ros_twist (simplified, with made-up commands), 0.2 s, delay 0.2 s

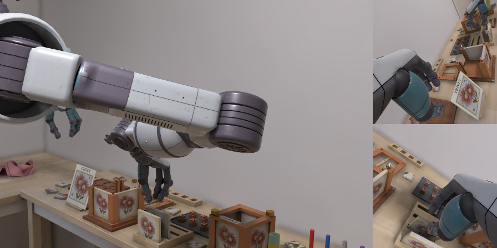R 486 -42 151, 0 0 -100, 99 10 0, 17, tips 21 39 153, 33 76 154, 9 77 154. L 434 473 272, 13 -12 -98, -71 68 -18, 36, tips 22 -30 153, 34 -86 155, 9 -86 154. Base. Camera -369 -1225 652, 63 76 -18, 77 -64 2

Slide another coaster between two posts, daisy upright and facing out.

right_twist: {linear: {x: 0.001, y: -0.008, z: -0.086}, angular: {x: 0.00, y: 0.00, z: 0.00}}
right_gripper: {position: 0.017}
right_thumb: {thumb_x: 0.000, thumb_y: 0.000, thumb_z: 0.000}
right_index: {index_x: 0.000, index_y: 0.000, index_z: 0.000}
right_middle: {middle_x: 0.000, middle_y: 0.000, middle_z: 0.000}
left_twist: {linear: {x: 0.000, y: 0.000, z: 0.000}, angular: {x: 0.00, y: 0.00, z: 0.00}}
left_gripper: {position: 0.036}
left_thumb: {thumb_x: 0.000, thumb_y: 0.000, thumb_z: 0.000}
left_index: {index_x: 0.000, index_y: 0.000, index_z: 0.000}
left_middle: {middle_x: 0.000, middle_y: 0.000, middle_z: 0.000}
cmd_vel: {linear: {x: 0.000, y: 0.000}, angular: {z: 0.00}}
